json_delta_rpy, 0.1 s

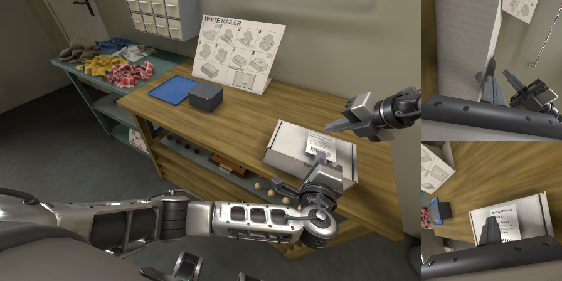R 539 -209 133, 43 38 -82, -19 -85 -50, 0. L 456 -189 92, 97 -22 -10, 10 -2 99, 0. Base. Head 17 48. Camera 116 23 454, 64 19 -74, 29 -96 0

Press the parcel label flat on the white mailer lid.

{"right": {"rotation": {"roll": 0.0, "pitch": 0.1, "yaw": -0.1}}}
